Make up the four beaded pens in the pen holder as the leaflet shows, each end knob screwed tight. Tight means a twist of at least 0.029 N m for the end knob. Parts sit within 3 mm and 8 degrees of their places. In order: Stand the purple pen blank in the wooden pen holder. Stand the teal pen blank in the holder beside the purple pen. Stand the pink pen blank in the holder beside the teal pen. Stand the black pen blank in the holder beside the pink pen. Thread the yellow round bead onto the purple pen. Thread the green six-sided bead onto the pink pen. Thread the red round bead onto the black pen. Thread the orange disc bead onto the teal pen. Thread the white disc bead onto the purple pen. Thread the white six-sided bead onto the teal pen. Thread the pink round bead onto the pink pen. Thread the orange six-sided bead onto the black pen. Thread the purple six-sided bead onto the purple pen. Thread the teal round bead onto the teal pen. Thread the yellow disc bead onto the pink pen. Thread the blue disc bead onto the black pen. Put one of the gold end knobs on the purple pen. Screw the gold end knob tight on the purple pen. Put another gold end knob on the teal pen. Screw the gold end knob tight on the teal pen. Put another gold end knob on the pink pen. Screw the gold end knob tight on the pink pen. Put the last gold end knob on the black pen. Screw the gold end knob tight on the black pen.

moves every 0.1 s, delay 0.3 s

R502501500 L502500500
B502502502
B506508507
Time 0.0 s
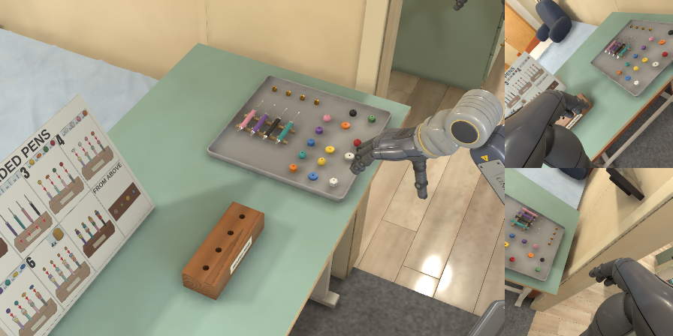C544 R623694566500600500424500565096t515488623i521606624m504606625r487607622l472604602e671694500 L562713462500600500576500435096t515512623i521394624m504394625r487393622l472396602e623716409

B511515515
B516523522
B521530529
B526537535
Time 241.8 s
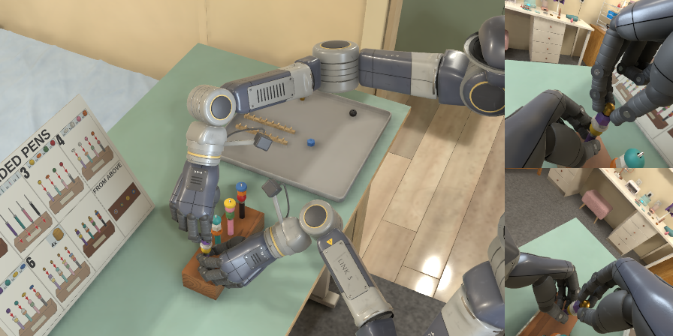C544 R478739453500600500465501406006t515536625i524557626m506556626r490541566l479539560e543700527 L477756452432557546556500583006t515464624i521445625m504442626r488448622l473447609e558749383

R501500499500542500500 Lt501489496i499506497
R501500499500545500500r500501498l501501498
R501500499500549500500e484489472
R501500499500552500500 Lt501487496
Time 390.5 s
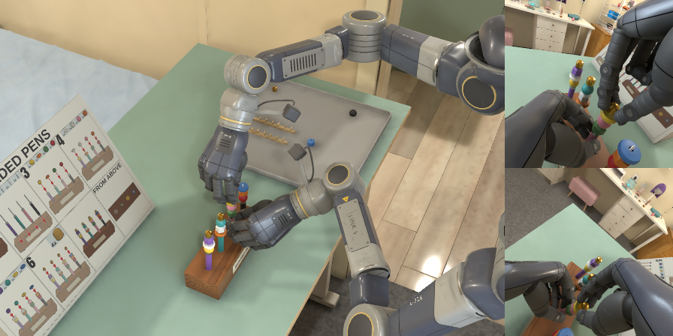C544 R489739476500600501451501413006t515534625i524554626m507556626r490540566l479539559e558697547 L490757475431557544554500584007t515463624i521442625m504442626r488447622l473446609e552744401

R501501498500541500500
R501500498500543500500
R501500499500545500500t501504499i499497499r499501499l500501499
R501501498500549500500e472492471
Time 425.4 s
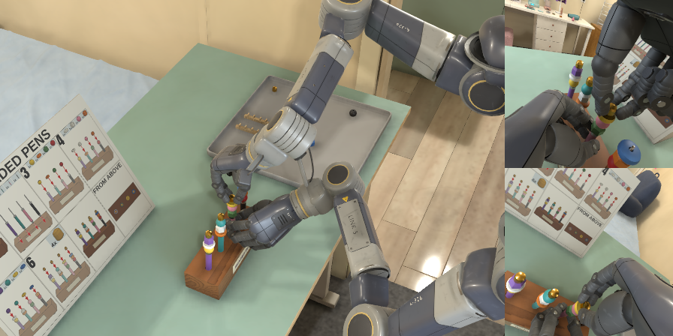C544 R489739475500600500421500561006t513536624i523554625m506559625r490540561l479539555e544670530 L490756475431557544554500584006t514463624i521443625m504441626r488447622l473446609e552744401

R502501499500527499500t506513496m500493497r499501498l500501498 Lt504485495i499509497m501507497
R501500499500511500500 Lt505483494i499510496m501508497
R501501500 Lt505482493
Rt507513496i499497498r500501499l500501499
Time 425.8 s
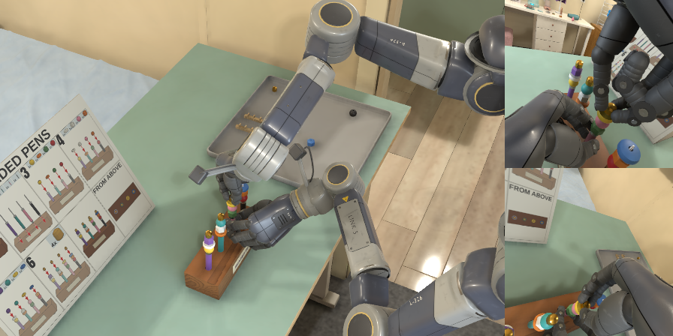C544 R489739475500600500469500595004t512537623i523553625m507558625r491540558l479540553e537673516 L490756475431557544554500584006t514463624i521443625m504441626r488447622l473446609e552744401

Rt506511497m499493497 Lt504485495i499509497m500507497
Rt502505499i500499500m500497499 Lt502494499i500504499m500503499
Rt499500500i500500501m500501500r500499501l500499501 Lt500501500i500499500m500499500
Rt499498499i500502500m500502500 Lt500502500i500498500m500498500r500498500l500498500
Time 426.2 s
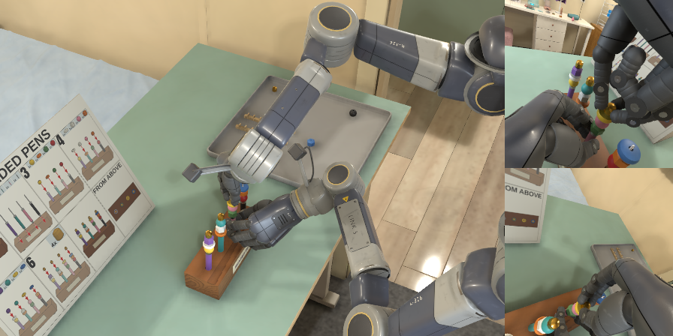C544 R489739475500600500473500596003t512537624i523552625m507558625r490541557l478541552e536674513 L490756475431557544554500584006t514463624i521443625m504441626r488447622l473446609e552744401

Rt500497500i500504500m500503500 Lt500503500i500497500m500497500r500496500l500496500
Rt501496500i500505500m500504500 Lt500503500i500496500m500496500r500495500l500495500
Rt502494500i501511500m500506500r500500502l501500502 Lt501507500i500493500m500494500r500489500l500492500
Rt502496500i500508500m500503500 Lm500495499l500491500
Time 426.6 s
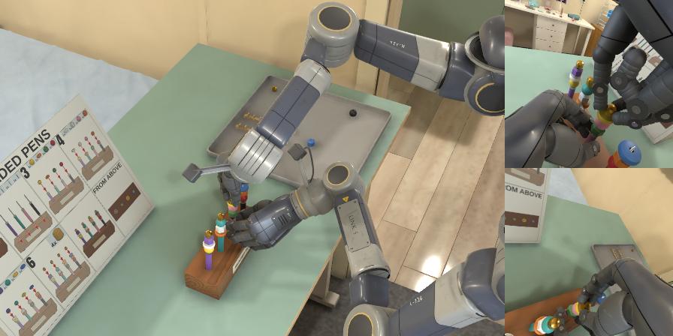C544 R489739475500600500473500596006t511535624i523553625m506559625r490541557l478541552e536674514 L490756475431557544554500584010t514465624i521442625m504440626r488447622l473445609e552744401

Rt502498500r500501505l501499505 Lm500497499r500491500l499491500
Rr500500504 Lr500496500
R501499500t501500501l500499504
R501492500r500500502e501492499 L506496496
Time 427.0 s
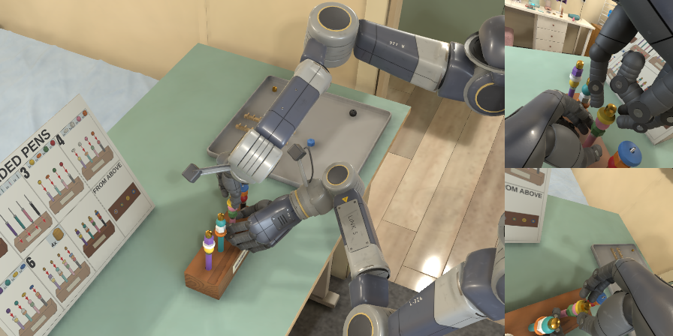C544 R489739475500600500473500596020t513529624i524563625m506565625r490541559l479540554e536674514 L490756475431557544554500584023t514472624i521435625m504434626r488436622l473435609e552744401

R501483501r500500502l500500502e503482499 L513491493
R504480514500497500500r500500502e509474512 L522487496
R508482531500493500500r500500502e517473530 L528485503
R510490545500490500500e523481543 L521493517e505499520
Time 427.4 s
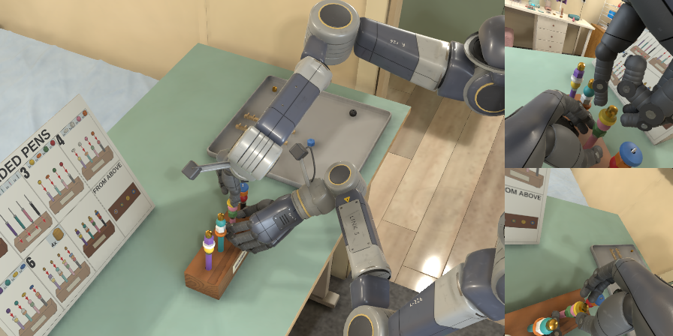C544 R489737475500600500473500596020t514529625i523564625m506564625r490541564l478539558e536672514 L491755474431557544554500584024t515473624i521434625m504433625r488433622l472431609e552745400

R511497551500488500500e528489548 L508505530
R510502552500488500500e531496548 L497512528
R510505551500489500500e534501546 L490512516
R510507549500489500500e536511545 L488510507500500500500
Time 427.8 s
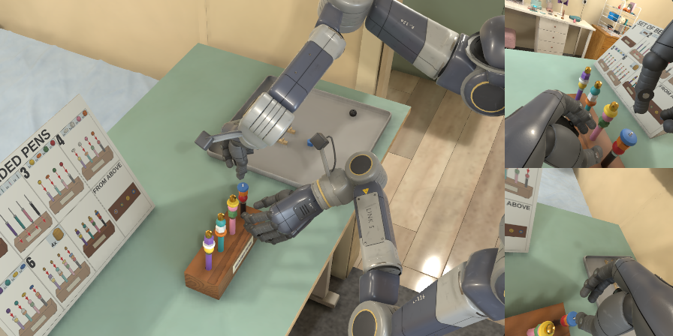C544 R492731490500600500462500593020t514529625i523564625m506564625r490541566l479539559e543663525 L500751478431557544554500584024t515473624i521434625m504433625r488433622l472431609e554745403

R511510548500488500500e539521544 L491508503t500497500i500502500m500502500r500503500l500502501
R511513547500488500500e542524540 L496505501t500494500i500505500m500505500r500505500l500505501
R511516548501488500500e543527534 Lr500505500l500505500
R510517547501489501500e543520527 Lt500495500i500505500m500505500r500505500l500506500
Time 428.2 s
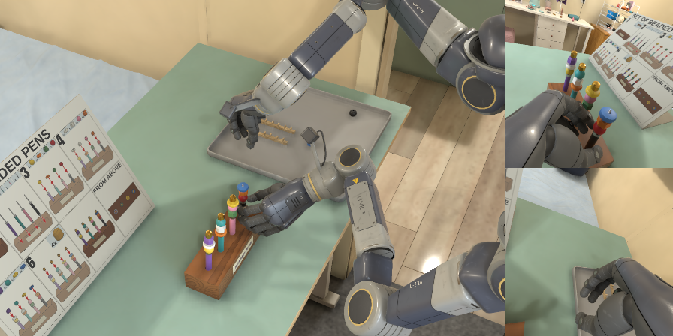C544 R496733512500600500447500584020t514529625i523564625m506564625r490541566l479539559e558663546 L496756485431557544553500584024t515473624i521434625m504433625r488433622l472431609e553743410

R509518547500489501500e545512522 L500501499t500496500i500505500m500505500r500505500l500506500
R510518546500488500500e544508517 Lt500496500i500505500m500505500r500505500l500505500
R510517547500488500500e543506513 Lt500496500i500505500m500505500r500505500l499505500
R510518547500489500500e540508510 L501500499t501500500i500502500m500503500r500505500l499505500
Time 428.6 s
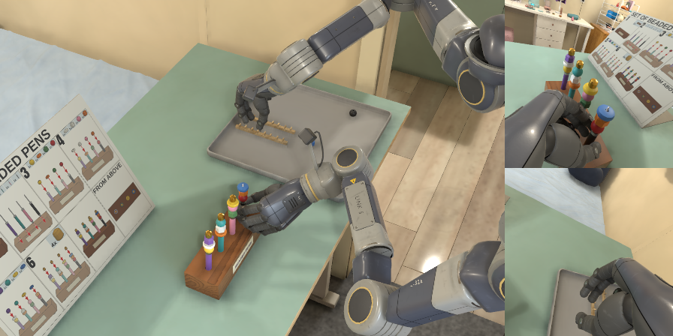C544 R501740534500600500432500574020t514529625i523564625m506564625r490541566l479539559e577674561 L495756486431557544554500584013t515467624i521440625m504439625r488439622l473437609e553742411

R510518547500489501500e534508506 L501500500t501493498i500503499m500501499r500504500
R510518547500489501500 L501501501t502485495i500507497m500502498
R510517547500489500500 Lt502481493i499508497m500503498
R510517547501488500500e519508501 Li499508497m500505498
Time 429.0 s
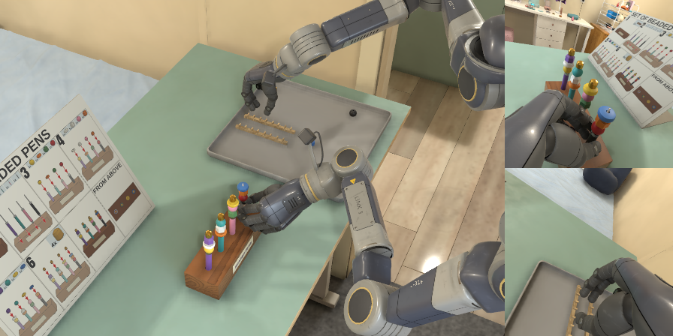C544 R504747552501600500422501562020t514529625i523564625m506564625r490541566l479539559e596677567 L495756485431557544554500584008t515466625i521443626m504442626r488445622l473443609e553742411

R510517547501488501500e516511501 Li499510496m500507497r500501500l499502500
R510517547500488501500e513518500 Lt502483494i499511496
R510517547501488500500e508524499 Lm501508497
R510518546501488500500e502529498 Lt502482493
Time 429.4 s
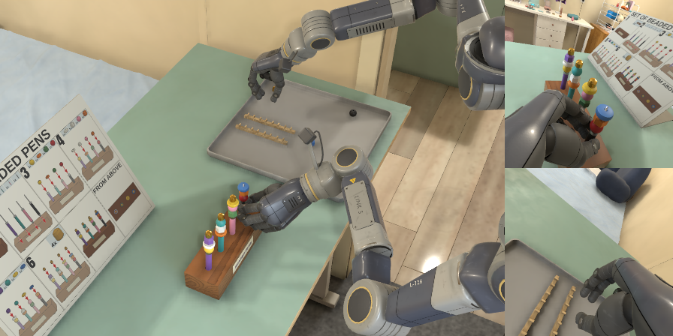C544 R509755576500600500411500546020t514529625i523564625m506564625r490541566l479539560e607681568 L495757486431557544554500584006t515462624i521443626m504441625r488447622l474445609e552743411

R509516545501489500500 Li500511496
R508513536501491500500
R506510524501493500500
R504505513501496500500
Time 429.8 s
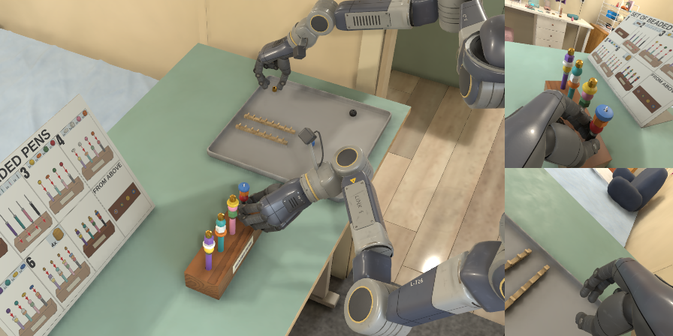C544 R513763597500600500405500530020t514529625i523564625m506564625r490541566l479539560e611691568 L495757486431558544554500584005t515463624i520443625m504441625r488448622l473447609e553742411

hold
R501500499
hold
hold
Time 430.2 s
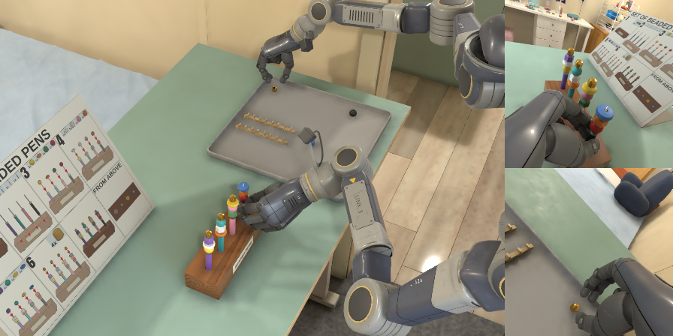C544 R515766606500600500402500522020t514529625i523564625m506564625r490541566l479539559e608700566 L495757486431558544554500584005t515462624i521444625m504441626r488448622l473447609e553742411

Ll498499500
hold
hold
R501499498
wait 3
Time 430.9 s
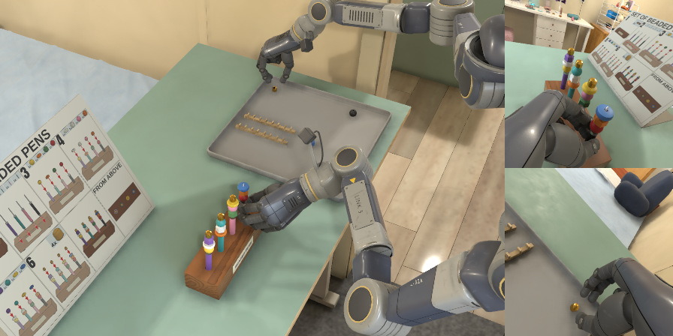C544 R515766606500600500402500522020t514529625i523564625m506564625r490541566l479539559e608700566 L495757486431557544554500584005t515462624i521444625m504441626r488448622l473447609e553742411

R499508499
R498516499500500501500
R498517498
R500513499
R501508499e496501500
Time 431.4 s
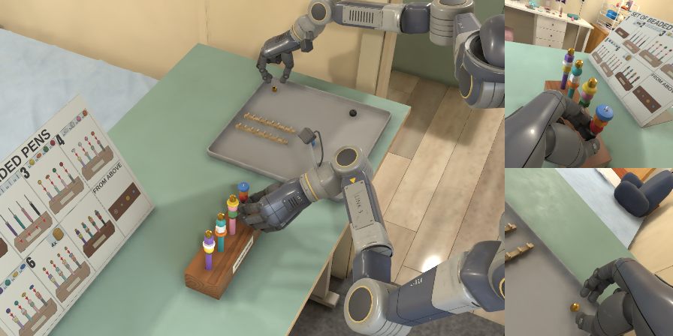C544 R515767606500600500402500522020t514529625i523564625m506564625r490541566l479539559e607701566 L495757486431557544554500584005t515462624i521444625m504441626r488448622l473447609e553742411

hold
hold
Rt501505500i500498501m500497501
Rt501506500i500497501m500496501
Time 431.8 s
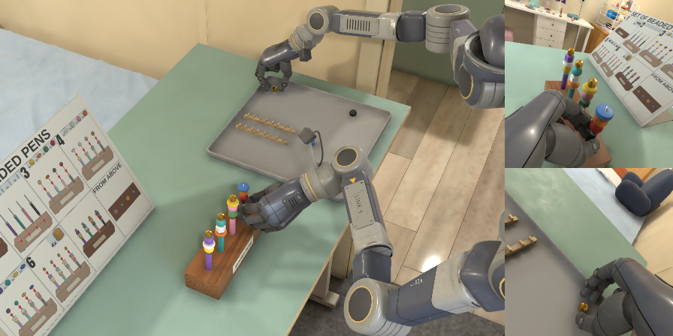C544 R514773606499600500402499522019t514529625i523564625m506564625r490541566l479539559e606704565 L495757486431558544554500584005t515462624i521444625m504441626r488448622l473447609e553742411

Rt500506500i500496500m500495500
Rt500506500i500494500m500494500
Rt500506500i500494500m500494500
Rt500506500i500495500m500494500
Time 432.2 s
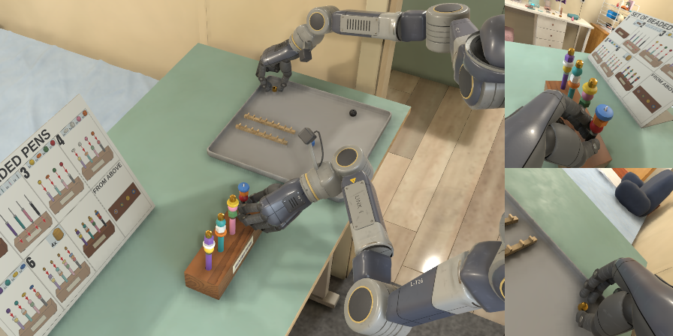C544 R514773606499600500402499522017t515531625i523563626m506562625r490541566l479539560e606704565 L495757486431557544554500584005t515462624i521444625m504441626r488448622l473447609e553742411

Rt500504499i500498499m500498499
Rt501507497i499497498m500498498r500500498l500500498
R501499498r500500497
R500490498l501500497 Lt503483494m500509496
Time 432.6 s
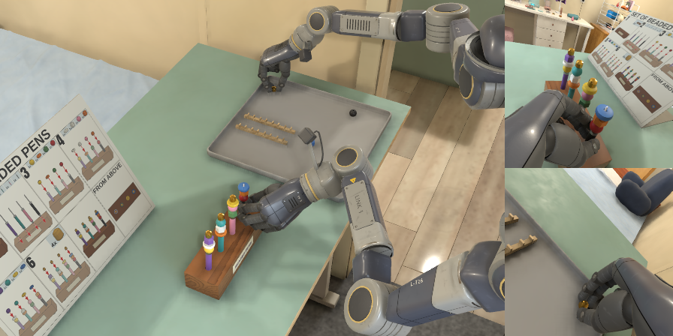C544 R514773606500600500402500522006t515536626i524558626m507556627r490541566l479539559e606704565 L495757486431558544554500584005t515462624i521444625m504441626r488448622l473446609e553742411

R500480497500499500500t500506498r500500497
R499477487500494500500r500500497l501501498
R498479476500489500500
R496482467500485500500e504491502
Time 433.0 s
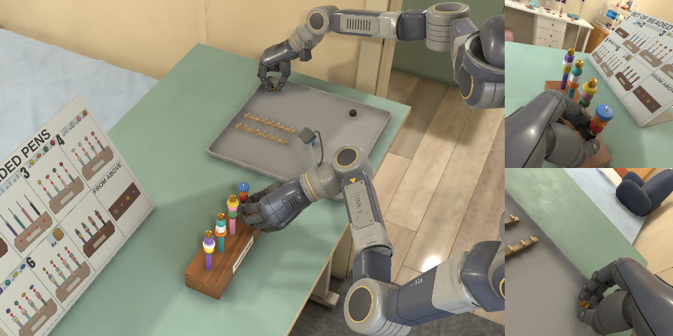C544 R514772606500600500402500522005t515537625i524558625m507556625r490541563l479539557e606703566 L495757486431558544554500584005t515463624i521444625m504441626r488448622l473446609e553742411

R494484460500483500500r500501499l500500499e503494501
R494485458499482500500e500495501
R494486458499481500500e497494501
R494486458500481500500
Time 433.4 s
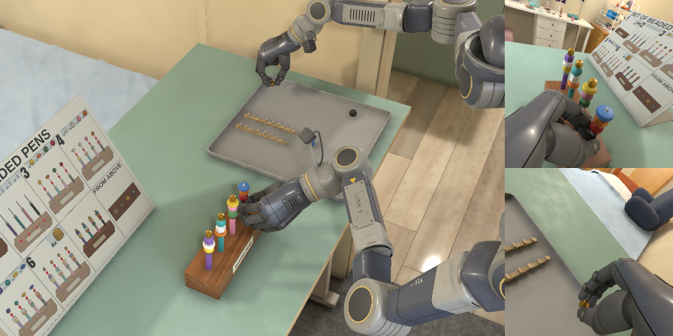C544 R513763599500600500401500510005t515537624i524558625m507556625r490541561l479540555e609699567 L495757486431558544554500584005t515463624i521444625m504442625r488448622l473446609e553742411

R494485458500481500500
R494485457499482500500
R494485457499482500500e488494501
R494486458500481500500e485492501
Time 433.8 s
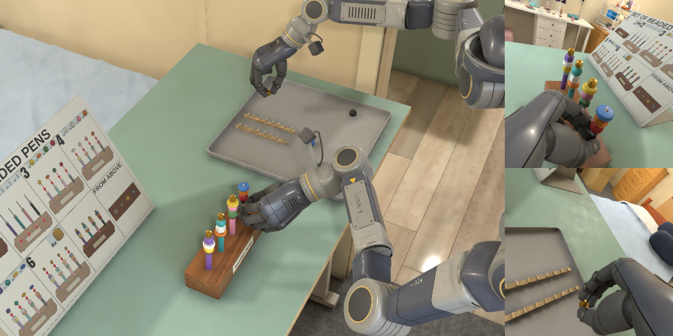C544 R510756579500600500402500479005t515537624i524558625m507556625r490541560l479540555e609696567 L495757486431558544554500584005t515463624i521444625m504442625r488448622l473447609e553742411

R494486458500481500500e483494500
R494485458500482500500e482496499
R494485458499482500500e481496498
R495486458499481500500e479494498
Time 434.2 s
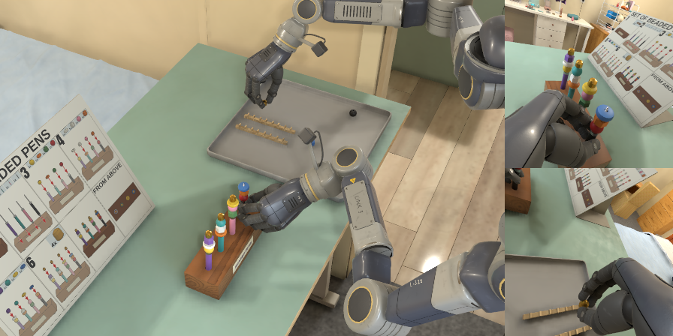C544 R507750561500600500412500453005t515537624i524558625m507556625r490541560l479540555e605694567 L495757486431558544554500584005t515463624i521444625m504442625r488448622l473447609e552742411

R494486458500481500500
R494486458500482500500
R494485458500482500500
R495486458500482500500e470493492
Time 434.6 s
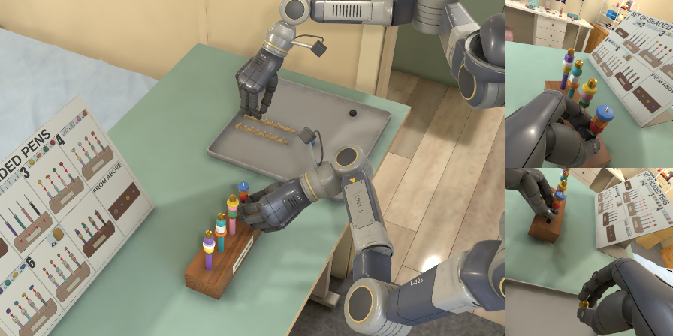C544 R504743543500600499429499430005t515537624i524558625m507556625r490541560l479540555e597692567 L495757486431557544554500584005t515463624i521444625m504442625r488448622l473447609e553742411

R494486458500482500500e471492491
R494488459500482500500e469491489
R495490460500481500500e467496486
R494492458499481500500e465496483
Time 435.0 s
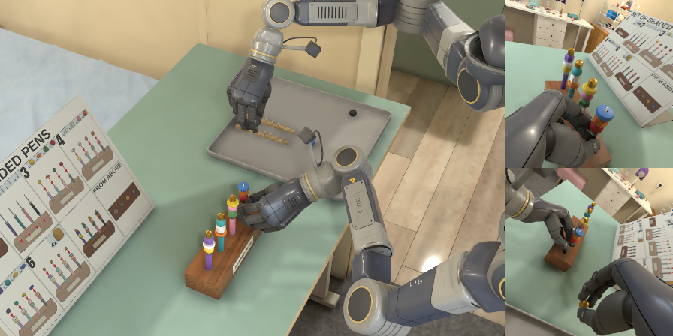C544 R500737525500600500451500413005t515537624i524558625m507556625r490541560l479540555e586690564 L495757486431558544554500584005t515463624i521444625m504442625r488448622l473447609e553742411

R494496455499482500500e464497480
R494499454500482500500e466497478
R494501457500483500500
R496502466500487500500
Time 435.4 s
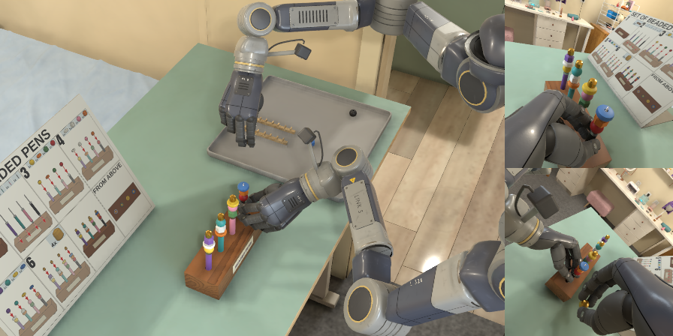C544 R498732510500600500474500403005t515537624i524558625m507556625r490541560l479540555e572688559 L495756486431558544554500584005t515463624i521444625m504442625r488448622l473446609e553742411

R498501477500491501500 Lt501483493l499500500
R500501489500495501500
hold
R501500499
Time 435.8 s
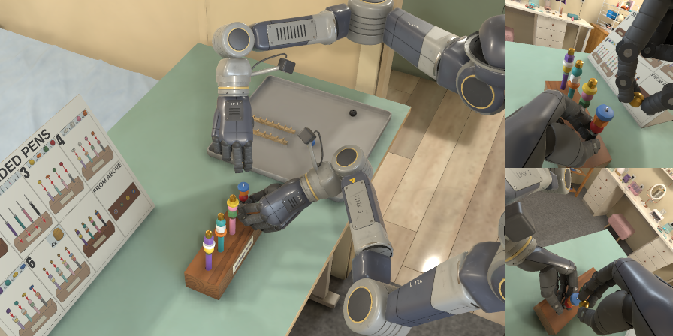C544 R495732491501600500500500400005t515537624i524558625m507556625r490541560l479540555e558687550 L495757486431557544554500584005t515463624i521444625m504442625r488448622l473447609e553742411

hold
R501501498
R502507497502500502500
R504512496504500503500
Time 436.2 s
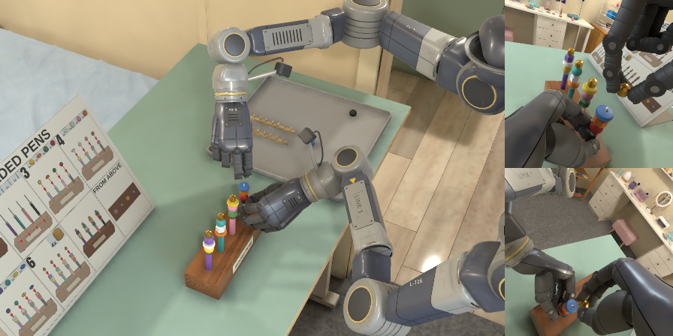C544 R494732487500600499506499400005t515537624i524558625m507556625r490541560l479540555e557688548 L495757486431557544554500584005t515463624i521444625m504442625r488448622l473447609e553742411

R505512496503500503500
R503510497502500502500
R502509499e500499500
R501508499
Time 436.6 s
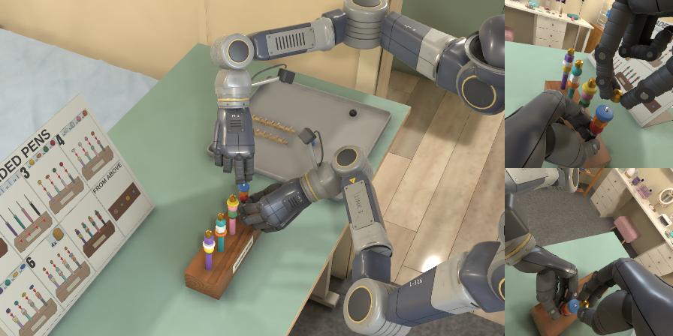C544 R495735486497600503506503400005t515537624i524558625m507556625r490541560l479540555e557688548 L495757486431557544554500584005t515463624i521444625m504442625r488448622l473447609e553742411

R501505499
hold
hold
Rt500504499i500498500
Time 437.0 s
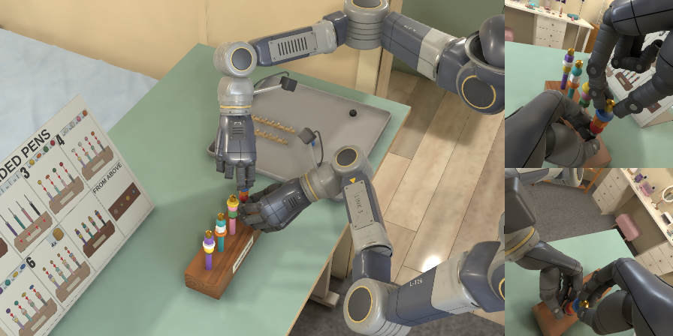C544 R495738486496600504506504400005t515537624i524558625m507556625r490541560l479540555e558689549 L495757486431557544554500584005t515463624i521444625m504442625r488448622l473447609e553742411

Rt500501500i500499500m500499500
Rt500499500i500501500m500501500
Rt500498500i500502500m500502500
Rt500497500i500504500m500504500
Rt500496500i500504500m500505500
Rr500500501l500500501
Ri500501500r500500502l500500502
Ri500499500r500500503l500500503
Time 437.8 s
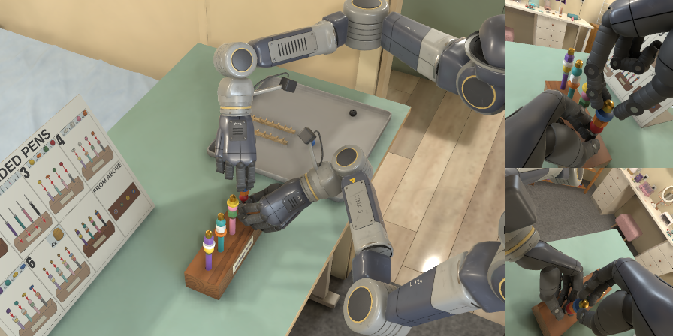C544 R495739486496600504506504400010t515535625i524560626m507558626r490541560l479540555e558689549 L495757486431558544554500584005t515463624i521444625m504442625r488448622l473447609e553742411

Rl500500502
Rr499500502l500500502 Lt502483495i499511496l498500500
R501501499498500498500r499500502
R501501499496500496500t500505500i500495500m500495500r500499503l500499502
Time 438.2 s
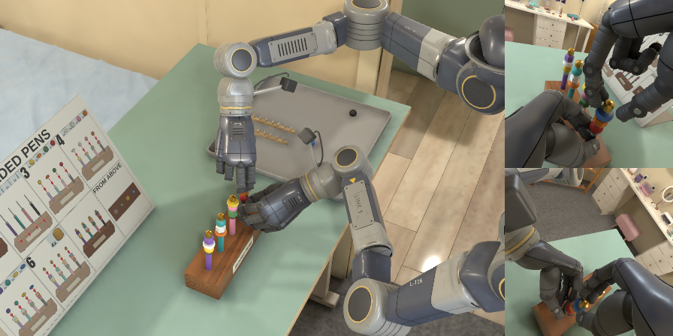C544 R495739486496600504506504400016t515532625i524563626m507562626r490541562l479540556e558689549 L495757486431557544554500584005t515463624i521444625m504442625r488448622l473447609e553742411

Rt500506500i500494500m500494500
Rt500506500i500494500m500494500
Rt500502500i500494500m500494500
Rt500500499m500499499
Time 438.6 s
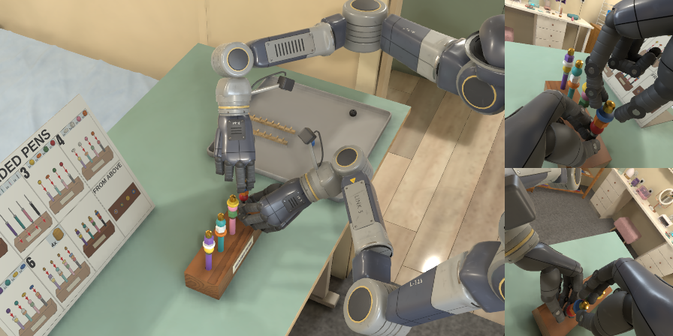C544 R495739486499600501506501400014t515532625i524561626m507562626r490541565l478540559e557691548 L495756486431557544554500584005t515463624i521444625m504442625r488448622l473447609e553742411

Rt500507498i499497499m499498499r500500499l501500499
R501501499500504500500r500500497l501501498
R501501499500523500500t501509498m500497499l501500497
R501501500500543500500r500500497e527490523
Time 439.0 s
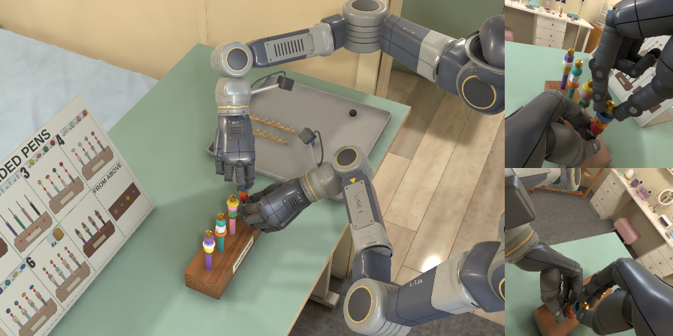C544 R495739486500600500506500400006t515534625i524555626m507556626r490540566l478539560e557691548 L495757486431557544554500584005t515463625i521444625m504442625r488448622l473447609e553742411

R502500500500547500500t501506499i499497499r500500497l500500498e527474522
R502500499500543501500
R501500498500540501500e512462506
R501500498500537500500
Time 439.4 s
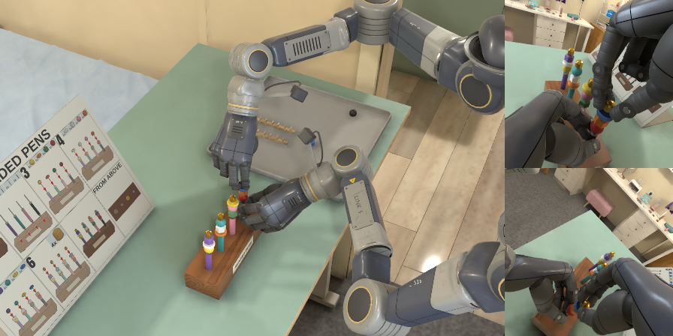C544 R495739486500600501464501407005t515536625i524556626m507556626r490540563l479539557e563689553 L495757486431558544554500584005t515463625i521444626m504442625r488448622l473447609e553742411

R502501498500534500500e499468494
R502501498499534500500e495488494
R501501498499536500500e490503494
R500501499500539500500
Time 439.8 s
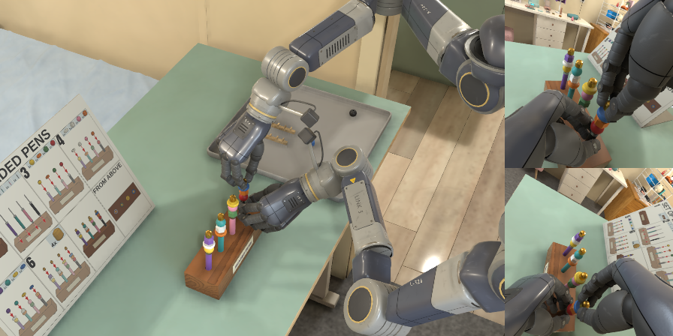C544 R495739486500600501423501436005t515536625i524556626m507556626r490540561l479540556e569673557 L495757486431557544554500584005t515463625i521444626m504442625r488448622l473447609e553742411

R500500499500542500500
R500500498500548500500e468496473
R500501498501553500500
R500501499501556500500e460499456
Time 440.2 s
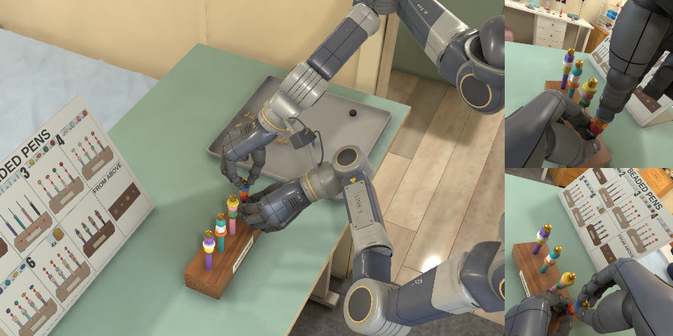C544 R496739486501600500400501492005t515536625i524556626m507556626r490540561l479540556e565671553 L495757486431558544554500584005t515463625i521444625m504442625r488448622l473447609e553742411

R501501499500557499500t501505498i500498499m500498499
R501500499501556499500t500501500i500499500m500499500e469510457
R502501499501545499500t500499500i500501500m500501500e478498462
R502501499501505499500t500498500i500503500m500502500e497486490
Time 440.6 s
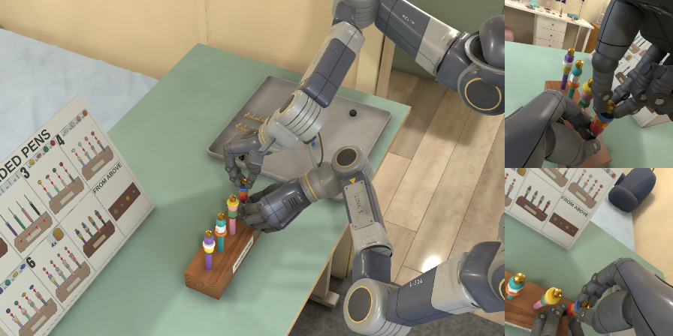C544 R495739486500600499424500565005t515536625i524556626m507556626r490540561l479540556e551670540 L495757486431558544554500584005t515463625i521444626m504442625r488448622l472447609e553742411

R502500499500466499500t500497500i500504500m500504500 Lt502482493i499511495l499499501
R503500501500448499500t500495500i500505500m500505500
R503500501500444500500i500505500m500506500r500500502l500500502
R501501499500444500500t500498499m500503499e536500541
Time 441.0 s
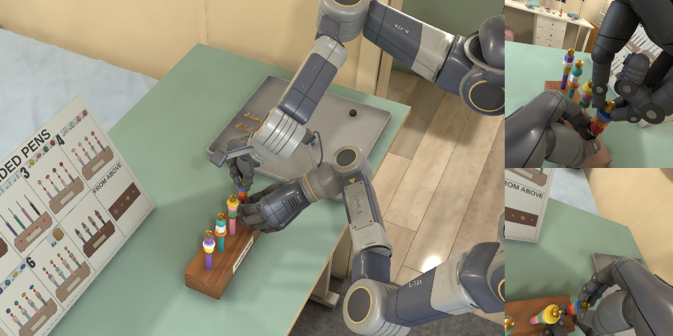C544 R495739485500600500449500586008t515534625i524557626m507558626r490540561l479540556e543670528 L495757486431558544554500584005t515463625i521444625m504442625r488448622l473448608e553742411

R501501498500446500500
R501500499500452500500t500501500r500500502l500500502e533504530
R501500500499459500500t500501500i500499500e526503521
R500500499499462500500r500500502
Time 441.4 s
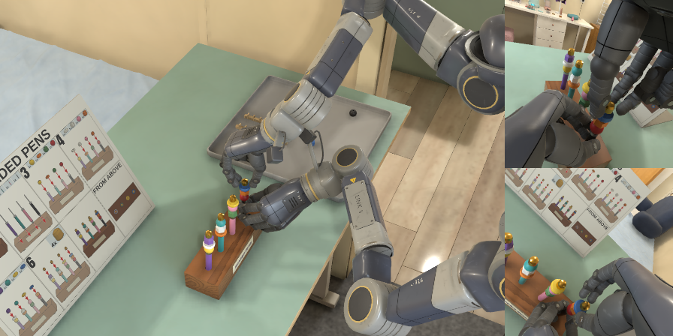C544 R495739486501600500405501531018t515530625i524562626m507563626r490540563l479539557e556668545 L495756486431558544554500584005t515463624i522445625m504442625r488448622l473447609e553742411

R500500499499464501500m499499500r500500502
R499500499499465501500l501500501
R499500499499465500500
R500500500499462500500e498552501
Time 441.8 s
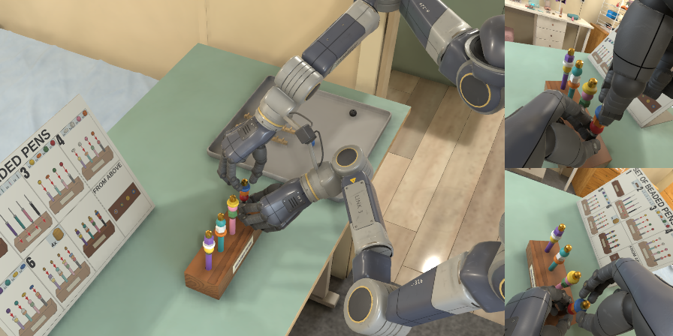C544 R496739486501600501408502460016t515531625i524562626m507563625r490540565l478539559e567670555 L495757486431558544554500584005t515463624i522445625m504442625r488448622l473447609e553742411

R501500499500459501500e491563492
R501501499500455500500t500506500i500493500m500496501e481550481
R501502499501450500500
R501501499500463500500t500506499i500493499m500495500
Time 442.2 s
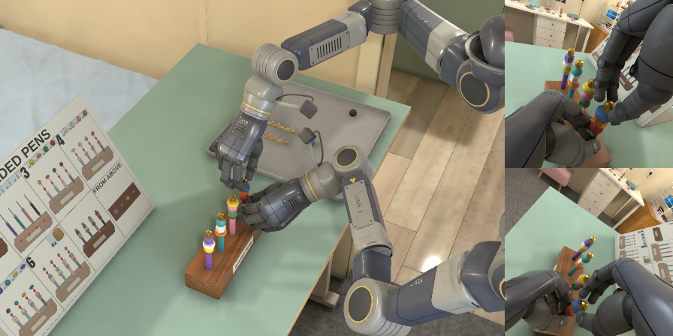C544 R495739486500600500442500418016t515531625i524562626m506562625r490540566l479539560e569685557 L495756486431558544554500584005t515463624i522445625m504442625r488448622l473447609e553742411

R501500499501504500500t500504499i500493499m500494499
R501500500501538500500t500501499i500498499m500494499e521495518
R502500500500548501500t501502499i499498499m500499499
R502500499500547501500t502506498i499498499m500500499r500500498l500500499
